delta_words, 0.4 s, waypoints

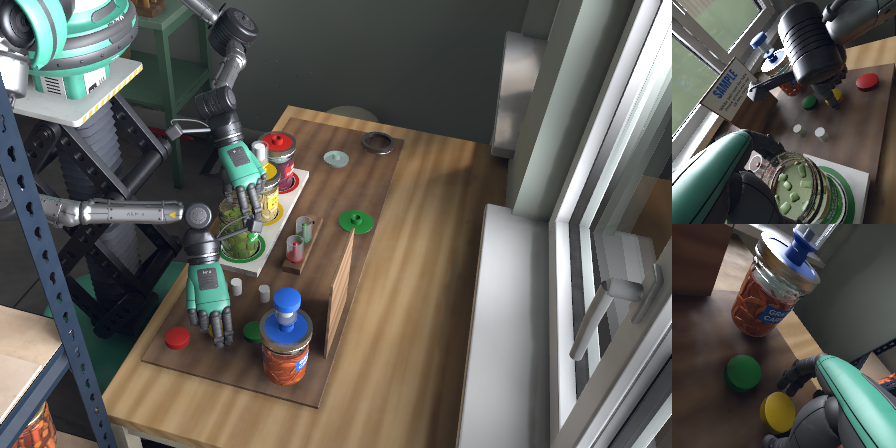R -157 938 763, 1 100 -3, 27 -4 -96, 53, tips 15 13 124, 24 81 125, 7 81 125, -10 40 66, -21 39 59. L -144 833 992, 1 100 0, -58 1 81, 74, tips 15 -3 125, 24 -92 126, 6 -92 126, -10 -42 56, -22 -41 51. Base. Camera 963, 5 65 75, 100 -7 0

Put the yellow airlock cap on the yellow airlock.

R up 1 close 14t500504500i500496500m500496500r500500500l499500500 L up 1 open 2t500501500i500499500m500499500r500500500l501501501 B500500500
